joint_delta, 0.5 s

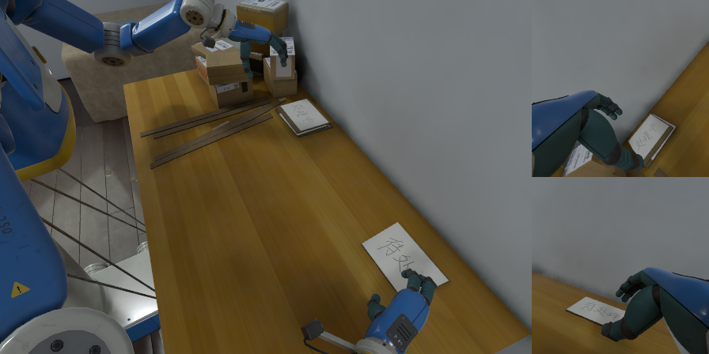R joints 6 68 -36 59 18 44 78, 536 -525 815, 52 52 -68, 82 -9 56, 53, tips 15 12 125, 21 79 125, 4 80 125. L joints 31 29 -30 111 19 -71 31, 609 71 940, 25 -8 -97, -92 30 -26, 79, tips 15 0 124, 21 -94 125, 4 -94 126. Torso joints 626. Base. Camera 249 -641 1353, 30 62 -72, 88 -47 -4

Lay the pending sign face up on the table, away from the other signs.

R396616548645553456520498t500502500i500500500m500500499 L500500500499500500500501t500499500i500500500m500500500 B500500500
